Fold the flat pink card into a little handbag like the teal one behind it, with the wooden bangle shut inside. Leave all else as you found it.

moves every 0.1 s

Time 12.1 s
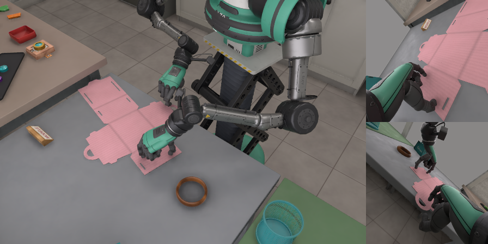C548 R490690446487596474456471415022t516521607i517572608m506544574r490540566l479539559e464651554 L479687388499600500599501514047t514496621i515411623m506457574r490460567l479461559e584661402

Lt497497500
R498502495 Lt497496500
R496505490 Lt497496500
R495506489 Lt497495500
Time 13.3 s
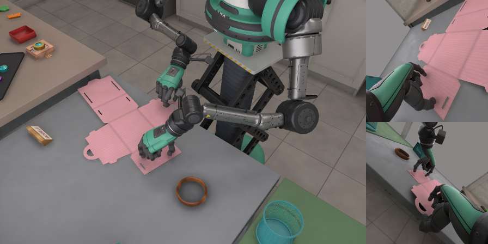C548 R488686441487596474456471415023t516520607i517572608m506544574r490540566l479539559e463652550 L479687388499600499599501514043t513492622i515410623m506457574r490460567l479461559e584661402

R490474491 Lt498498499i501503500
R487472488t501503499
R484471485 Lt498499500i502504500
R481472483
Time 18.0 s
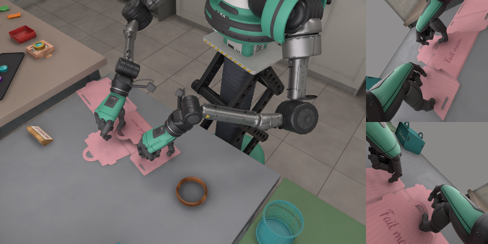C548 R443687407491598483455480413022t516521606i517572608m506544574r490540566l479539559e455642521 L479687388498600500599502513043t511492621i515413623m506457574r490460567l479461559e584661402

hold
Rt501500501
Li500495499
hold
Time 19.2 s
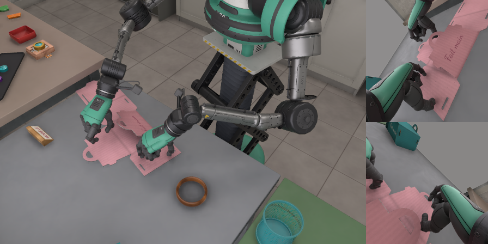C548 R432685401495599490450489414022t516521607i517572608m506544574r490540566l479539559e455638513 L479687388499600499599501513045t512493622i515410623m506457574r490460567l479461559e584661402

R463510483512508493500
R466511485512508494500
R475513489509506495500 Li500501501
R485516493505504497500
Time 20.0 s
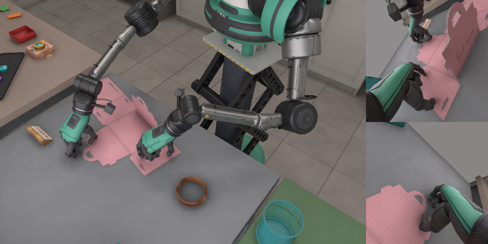C548 R420693396504600505441506420022t516521607i517572607m506544574r490540566l479539559e463630490 L479687388499600500599501513044t512493622i515410623m506457574r490460567l479461559e584661402

hold
Ri499501501 Li501503500
hold
R500504499i499502501 Lt499503500
R500505499 Li500503500
R500506499 Lt499504500i500504500
R500507499 Li500504501
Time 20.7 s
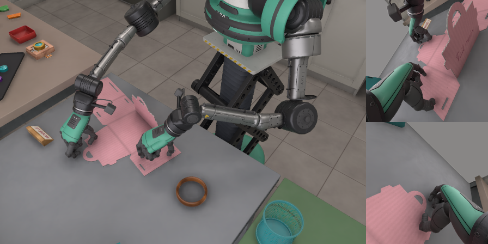C548 R420693396504600505441506420021t516521606i517572607m506544574r490540566l479539559e464630490 L479687388499600500599501513044t511493622i515410623m506457574r490460567l479461559e583661402

Ri499503502
Li501504501
hold
Rt501500500 Lt500503501
Ri499504502
R501505499t501500501i499504503 Li501504500
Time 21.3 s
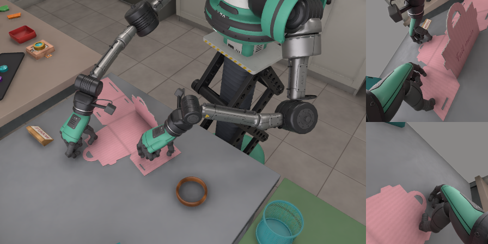C548 R420693396504600504441506420021t517521606i517571607m506544574r490540566l479539559e464630490 L479687388499600499599501513044t511493622i515411623m506457574r490460567l479461559e584661402

R503503499 Lt500503501
R506502499
R507503499i499504502
R507504499 Lt500503500
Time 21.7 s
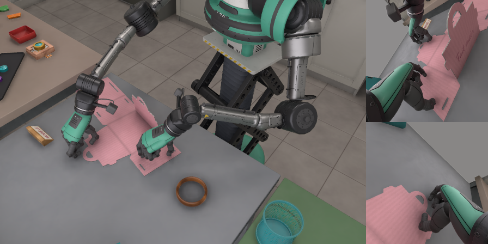C548 R421693396504600504441506420023t517521607i516574608m506544574r490540566l479539559e463631492 L478687388499600500599501513044t512493622i515412623m506457574r490460567l479461559e583661401

R507503499t499500500
R506499499
R503492499i500500501 Lt500503500
R503485500i500498500 Li501502500
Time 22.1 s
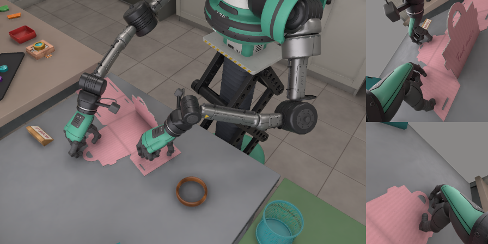C548 R423691396504600505441506420024t516521607i516577610m506544574r490540566l479539559e462631493 L478687388499600500599501513044t512494622i515412623m506457574r490460567l479461559e584661402

R504478501i500496499e490492506 Lt500503501
R507474503503500498500i501495499 Lt500502501
R510472505505499496500i501494498 Li500501501
R513471507507497495500i501493498
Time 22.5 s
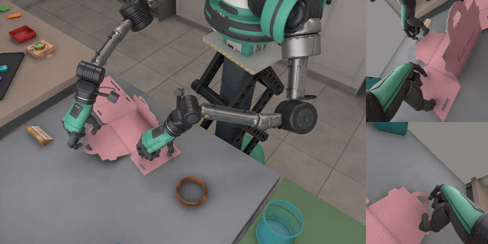C548 R425681398506599508441510420025t516521607i516578610m506544574r490540566l479539559e459628495 L479687388499600500599501513045t511494622i516413623m506457574r490460567l479461559e584661402

R516471510508495495500i501492497
R520473514508492495500i501492497 Lt501501500i499499500
R523477517508489495500i501492498 Li499498500
R522479520505488497500i500501500
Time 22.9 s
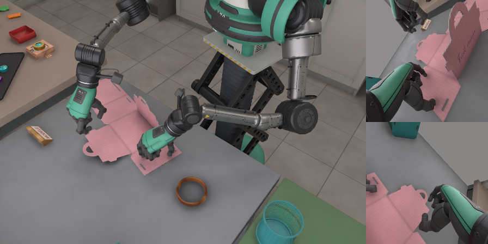C548 R433669404511598519450522416020t516521607i517570607m506544574r490540566l479539559e455624498 L479687388499600500599501513044t511494622i516413623m506457574r490460567l479461559e584661402

R524484522502487499500 Lt501501501
R526491525498487501500e486506533 Li498498500
R528496526495488501500i500502501
R527503526493489502500i500501501
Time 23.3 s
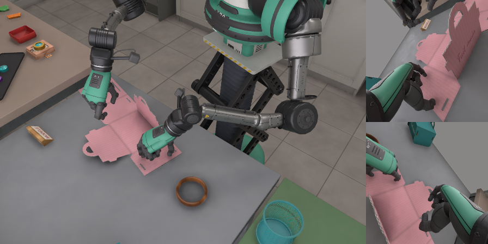C548 R444664414506598518465519408022t516521607i517572607m506544574r490540566l479539559e450627511 L479687388499600500599501513044t511494622i515412623m506457574r490460567l479461559e584661402

R525510524493490502500
R516519523494492501500
R507526522495494500500 Lt501502500i499498500
R497530522497497500500
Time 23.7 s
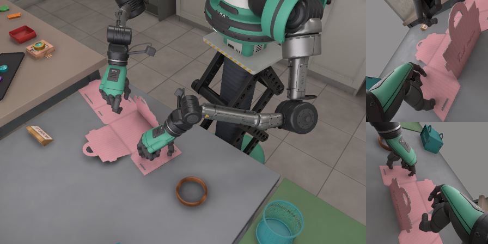C548 R451671424502600509476509403022t516521607i517573608m506544574r490540566l479539559e449633526 L479687388500600500599501513044t511493622i515412623m506457574r490460567l479461559e584661401

R493531520 Li500498500
R494529517
R497526513
R500523509
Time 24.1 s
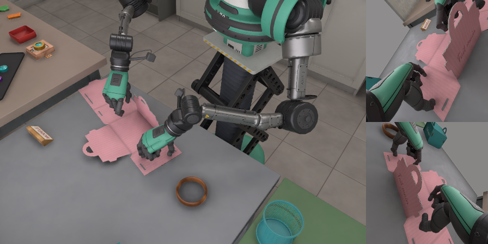C548 R449683432502600508477508403022t516521607i517573608m506544574r490540566l479539559e451637536 L479687388499600500599501513045t511494622i515412623m506457574r490460567l479461559e584661402

R503521506 Li500497500
R503519503
R502516501
R501509499
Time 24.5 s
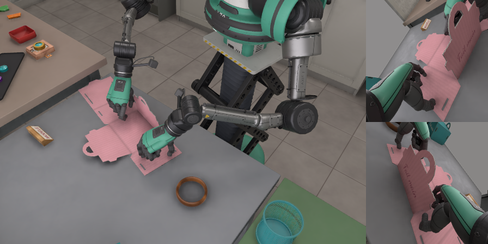C548 R451690434502600508477508403022t516521607i517573608m506544575r490540566l479539559e452639538 L479687388499600500599501513045t511494622i515412623m506457574r490460567l479461559e584661402

R500504499
hold
Li499497500
R499499498
R499494498
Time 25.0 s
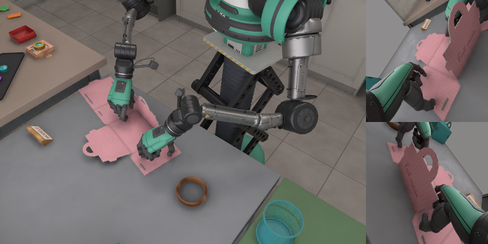C548 R451691435502600508477508403022t516521607i517573608m506544574r490540566l479539559e452640538 L479687388499600500599501513045t511494622i515412623m506457574r490460567l479461559e584661402

R499487498e496493499
R495479494501501500500e494490495
R490474488501503500500e494490487
R480480474501508499500e496493473 Li500496500
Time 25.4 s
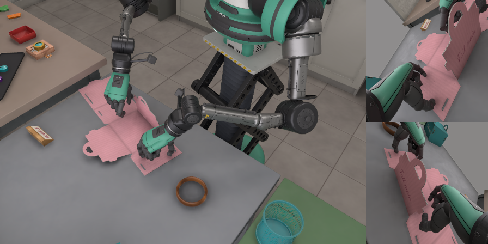C548 R449683433502600509475509404022t516521607i517573608m506544575r490540566l479539559e450636536 L479687388499600500599501513045t511494622i515412623m506457574r490460567l479461559e584661402

R470490463502512499500
R465496457502513499500 Lt501502501
R464498455502513499500
R464498455502514499500
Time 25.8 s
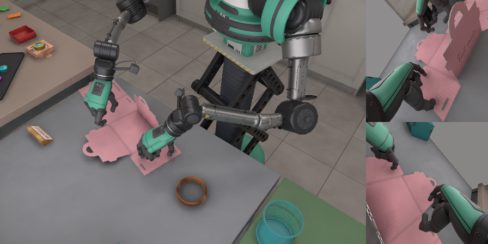C548 R436680417506599511459512410022t516521607i517573608m506544575r490540566l479539559e451634518 L479687388500600500599500513045t512494622i515410623m506457574r490460567l479461559e584661401

R464498456502514500500 Li500498500
R467500460502513500500
R470502463501511500500
R478509473501509501500 Li500499500
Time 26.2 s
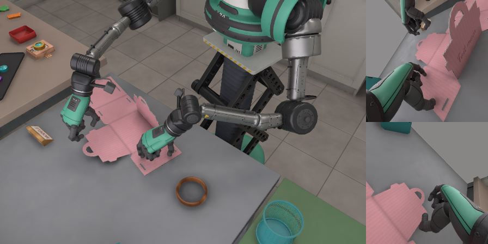C548 R423679401510599512444516419022t516521607i517573608m506544575r490540566l479539559e458627495 L479687388500600500599500513045t512494623i515410623m506457574r490460567l479461559e583661401

R488520485
R495525494500502501500
R497522498 Lt500501500
R498514499 Li500500501
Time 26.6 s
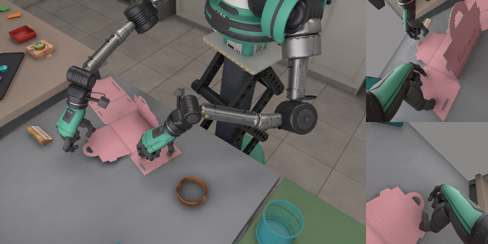C548 R420687397510599512440516422022t516521607i517573608m506544575r490540566l479539559e464625487 L479687388500600500599500513045t512494623i515410623m506457574r490460567l479461559e583661401

R499507498
hold
Lt501501501
Li500501500
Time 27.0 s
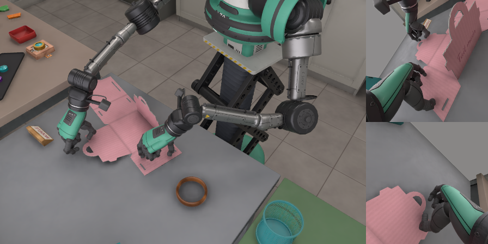C548 R420688397509599512440515422022t516521607i517573608m506544575r490540566l479539559e465626486 L479687388499600500599501513045t512494622i515410624m506457574r490460567l479461559e584661402

R501502499
R506502499 Li500501499
R508502499 Lt501500500
R507502499
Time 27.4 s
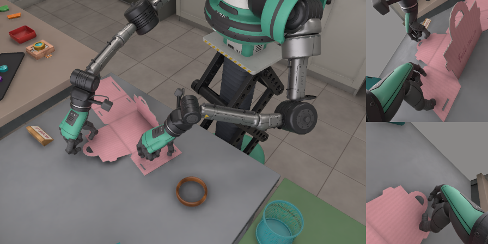C548 R422688397509599512440515422022t516521607i517573608m506544575r490540566l479539559e464627488 L479687388500600500599500513045t512494623i515411623m506457574r490460567l479461559e583661401

R505502499 L502512500
R504501499
R504499499
R505495500
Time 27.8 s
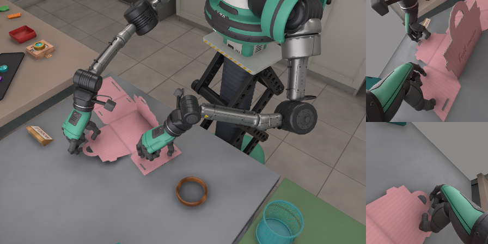C548 R423688397509599512439515422023t516521607i516574608m506544575r490540566l479539559e463628489 L479687388500600500599500513045t512494623i515411622m506457574r490460567l479461559e583661401

R507487501i500498499 Li500502501
R508479503e488496513
R509473507501499499500e486493514 Lt501500501
R512471510503497498500
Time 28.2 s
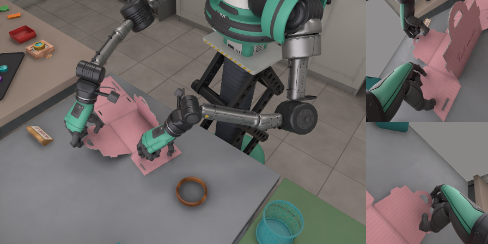C548 R427680399509599512440515422022t516521607i517573607m506544575r490540566l479539559e459627494 L479687388500600500599500513045t512494623i515411623m506457574r490460567l479461559e583661401

R515472513505493497500 Lt501499501
R518474515506490496500i500499500 Li500502500
R521477518505488497500
R524481521503488498500
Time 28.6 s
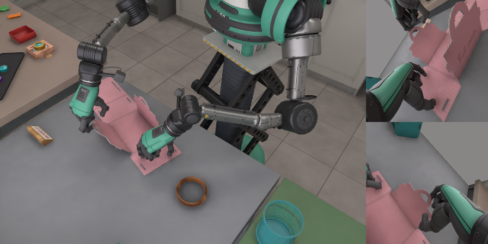C548 R435669406511597520451523416022t516521607i516573608m506544575r490540566l479539559e455625500 L479687388500600500599500513045t512494623i515411623m506457574r490460567l479461559e583661401

R527487524500488500500
R529492526496488501500
R529500526494488502500e490512539
R528506524493489502500e493512539 Lt501498500
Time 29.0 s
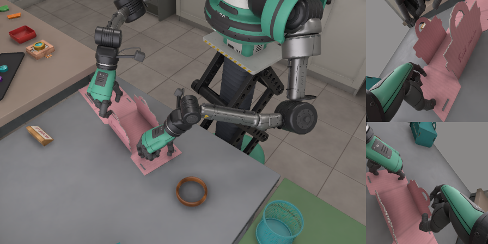C548 R447665417505598517466518408022t516521607i516573608m506544575r490540566l479539559e450630514 L479687388500600500599500513045t512494623i515411623m506457574r490460567l479461559e583661401

R521514523493491501500
R511522522494494501500i500499500
R501528522496497500500 Lt501498501
R495531521i500499500
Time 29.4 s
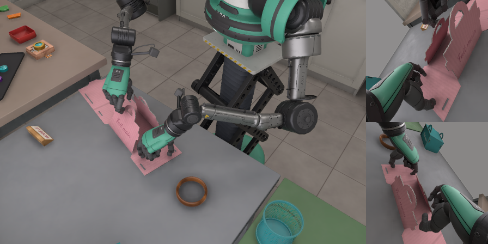C548 R452673426502600508474508404022t516521607i517572608m506544575r490540566l479539559e450635529 L479687388500600500599500513045t512493623i515411623m506457574r490460567l479461559e583661401

R493530518 Lt501498501
R496528515 Li500503500
R500524511
R503522507 Lt501497500i501503500
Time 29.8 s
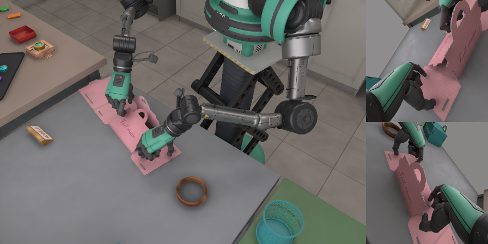C548 R451684433502600508475508404022t516521607i517572608m506544575r490540566l479539559e452639537 L479687388500600500599500513045t512494623i515412623m506457574r490460567l479461559e583661401

R503520504
R503518502
R501512501
R500507500 Lt501497501
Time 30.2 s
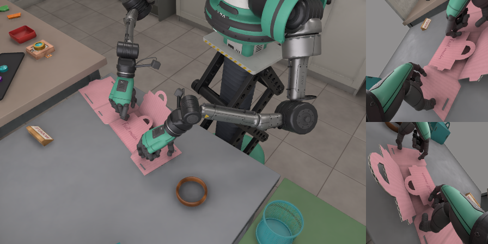C548 R452690435502600507474508404021t516521607i517572607m506544575r490540566l479539559e453641539 L479687388500600500599500513044t512493623i515412623m506457574r490460567l479461559e583661401

R500505500501499500500i500501501
hold
Li500502501
Ri499501503
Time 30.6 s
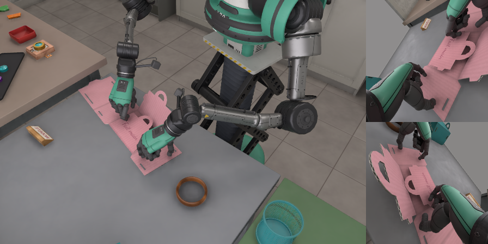C548 R452690435502600507475507403022t516521607i517572606m506544575r490540566l479539559e453641539 L479687388500600500599500513044t512493623i515412623m506457574r490460567l479461559e583661401

Lt501496500
Li500501500
Ri499502503 Li500501500
Li500501500
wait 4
Ri499503503
hold
hold
hold
Ri499503503 Lt502496501
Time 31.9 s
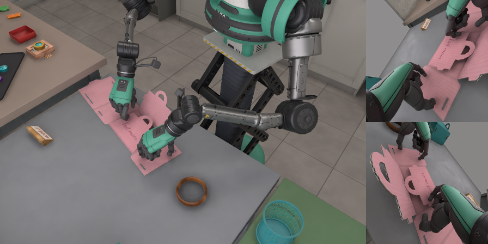C548 R452690435502600507475507403022t516521607i517572607m506544575r490540566l479539559e453641539 L479687388500600500599500513044t512493623i515412623m506457574r490460567l479461559e584661401

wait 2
R499499499
R498491497
R497477489i499503502
R497465481501501500500e492487481 Li501501499
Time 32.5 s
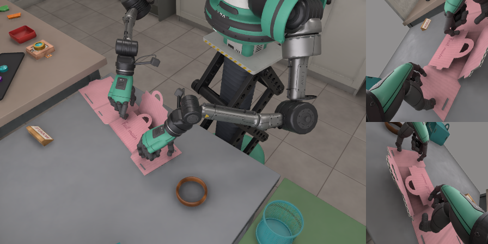C548 R452686433502600508475508403023t516521607i516575610m506544575r490540566l479539559e452639537 L479687388500600500599500513044t512493623i515412623m506457574r490460567l479461559e583661401

R498461476500503500500i500500499 Lt502495500i501500500
R498463472498505501500i500498498
R494470471493507502500i501497498
R489478473488508504500 Li499500500
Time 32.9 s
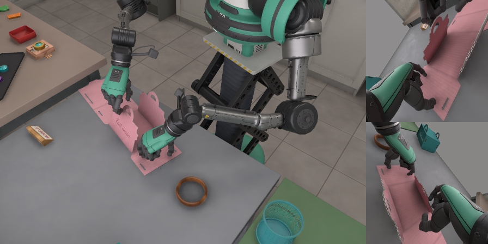C548 R451671423501600504469504405023t516521607i516574608m506544575r490540566l479539559e450635527 L479687388500600500599500513043t512492623i516412623m506457574r490460567l479461559e584661401

R489487479484507506500 Li499500500
R492494484482505507500
R494497486482503507500
R496498486482503507500
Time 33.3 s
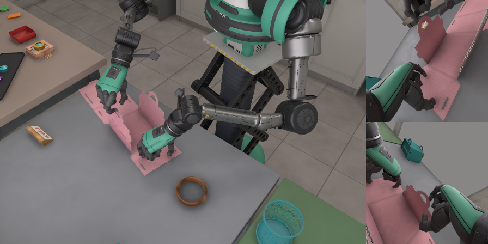C548 R447666415491598480462478410022t516521607i517573608m506544575r490540566l479539559e452639529 L479687388500600500599500513043t512492622i515412623m506457574r490460567l479461559e584661401

R495498486483503507500
R496499487484503506500
R497500490488502505500 Li500499501
R498501494493502503500
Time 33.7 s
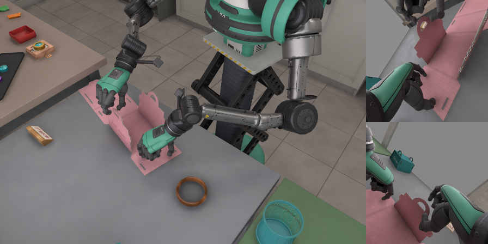C548 R446665409481590460462456419022t516521607i517573608m506544575r490540566l479539559e456645532 L479687388500600500599500513043t512492622i515412623m506457574r490460567l479461559e584661401

R498501496497501501500
Li499499500
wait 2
R499501499
R498501498
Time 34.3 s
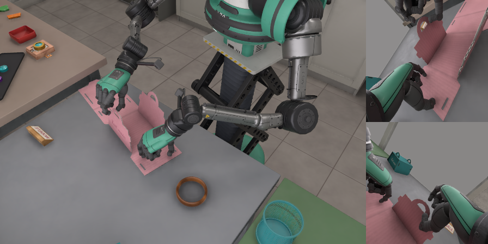C548 R445665409480588458462453420022t516521607i517573608m506544575r490540566l479539559e456646532 L479687388500600500599500513043t512492622i515412623m506457574r490460567l479461559e584661401

R496500496
R494499494 Li500499500
R493499493
R493500494 Li500498500
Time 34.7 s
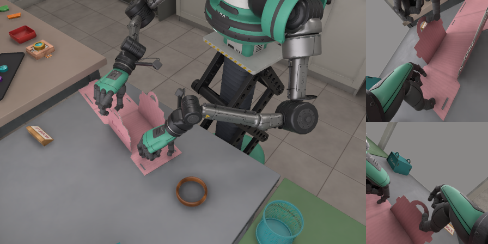C548 R444664407480588458462453420022t516521607i517573608m506544575r490540566l479539559e456645531 L479687388500600500599500513043t512492622i515412623m506457574r490460567l479461559e584661401

R495501496
hold
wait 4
R498501498 Li499498500
R497501498
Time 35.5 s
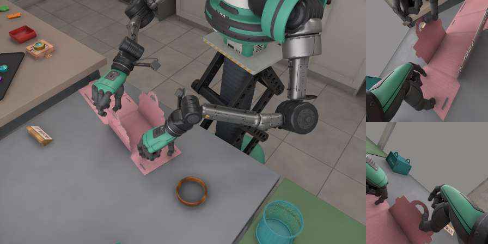C548 R443664406480588458462453420022t516521607i517573608m506544575r490540566l479539559e456645530 L479687388500600500599500513043t512492622i515412623m506457574r490460567l479461559e584661401

R497501497
hold
Lt502497501
hold
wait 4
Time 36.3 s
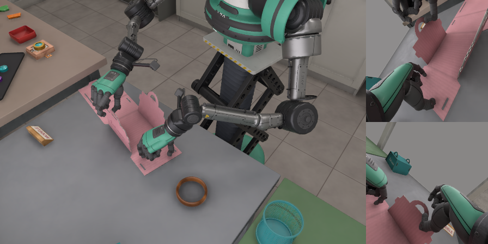C548 R442664406480588458462453420022t516521607i517573608m506544575r490540566l479539559e456645530 L479687388500600500599500513043t512493623i515412623m506457574r490460567l479461559e584661401

R501501500 L501506500
R502501502e499498504 L501498499t503498502i500494502
R498500506e497497508 L504486495500501502500t502506503i500488502
R493498511e496495512 L507475491499503503500t502513501i501485500
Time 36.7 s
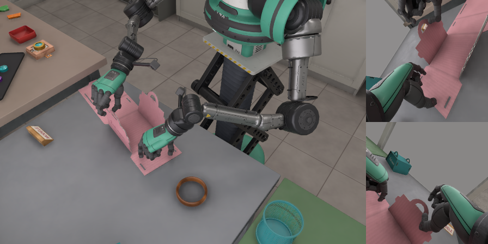C548 R442664408480588458462453420022t516521607i517573608m506544575r490540566l479539559e455644532 L480684386499600500599501512052t514495625i514401625m506457574r490460567l479461559e584660401

R486495520e495493520 L515476485496507505500t501517499
R481493528e494488529 L521482479494512507500t501513498i500497499
R482494536e494485537 L524488475494515508500e531488494
R488494539500498500500 L524489474494516508500e529488495
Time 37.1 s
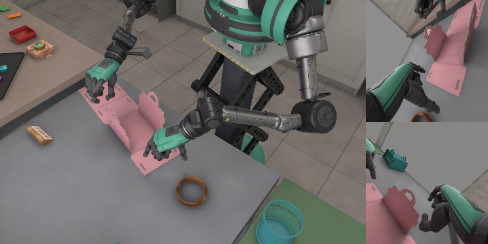C548 R435662420480588458462453420022t516521607i517573608m506544575r490540566l479539559e453640543 L488677377489599493599511494070t515510624i515395624m506457574r490460567l479461559e594655397

R506498540501496500500 L524491474493516508500e527488496
R525501538502494499500 L524491474493516508500t500501500
R537502537503493499500 L524491474493516508500
R538502536503492499500 L524490474493516508500
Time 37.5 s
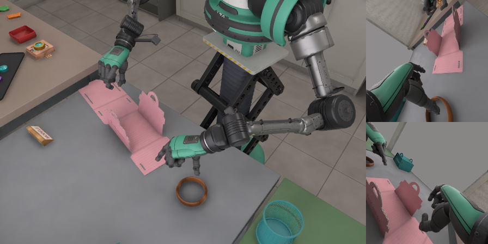C548 R446662436484589458469455416022t516521607i517573608m506544575r490540566l479539559e454634560 L497673366475596487593521470071t515512623i515395624m506457574r490460567l479461559e605650396

R536503533502493499500 L524491474493516507500
R532503529502494499500 L523492475493516506500
R523502521502495499500 L519499479493513502500
R514502513 L513506484493508498500
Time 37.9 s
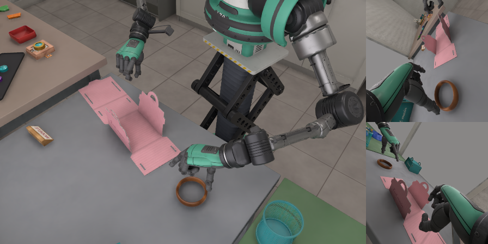C548 R457662447488591459475457413022t516521607i517573608m506544575r490540566l479539559e458628571 L506671357466593484584522450071t515511623i515395624m506457574r490460567l479461559e609647395

R507501506 L506509491494503495500
R503500502500499500500 L502508497496500495500
R500500500 L500505501498499497500
hold
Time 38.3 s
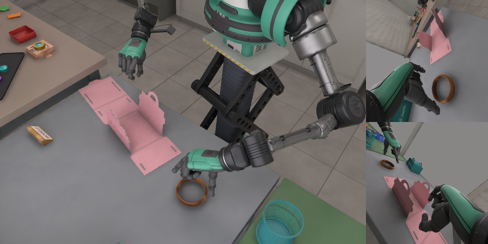C548 R459663448488591459476458413022t516521607i517573608m506544575r490540566l479539559e458627573 L507673355470593479584515448071t515511623i515395624m506457574r490460567l479461559e609646394

hold
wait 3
R500499501
R500499502
hold
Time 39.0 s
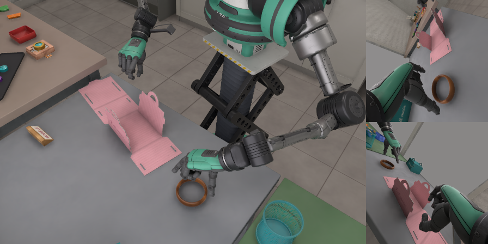C548 R459663448488591459476458413022t516521607i517573608m506544575r490540566l479539559e458627573 L507673355470593479584515448071t515511623i515395624m506457574r490460567l479461559e609646394

hold
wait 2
L499503500499499498500
L499507501498499496500t500501500
L498512503497498493500
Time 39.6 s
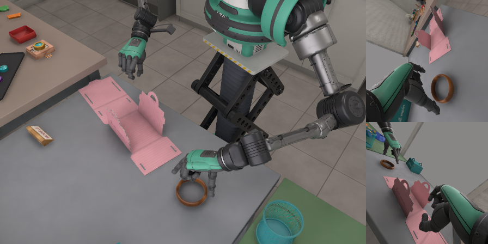C548 R459663448488591459476458413022t516521607i517573608m506544575r490540566l479539559e458627573 L507675355473594478585512449071t515512623i515395624m506457574r490460567l479461559e609646393

L498516503496497492500
L498519503496497494500
L499520502497498496500
L500517501
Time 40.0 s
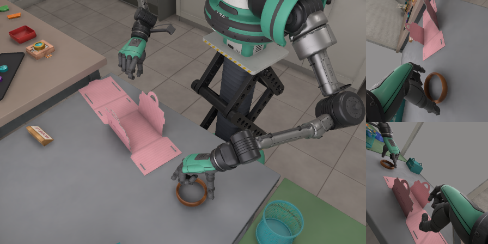C548 R459663448488591459476458413022t516521607i517573608m506544575r490540566l479539559e458627573 L506683356483594472588502452072t515512623i515395624m506457574r490460567l479461559e608646393

L500512500
L500507500
L500503500
hold
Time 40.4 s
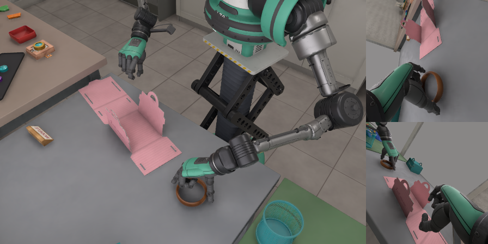C548 R459663448488591459476458413022t516521607i517573608m506544575r490540566l479539559e458627573 L506686356483594472588501452072t515512623i515395624m506457574r490460567l479461559e607647394

hold
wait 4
Lt500491502i500510502
Lt500485502i500511502
Lt500492501
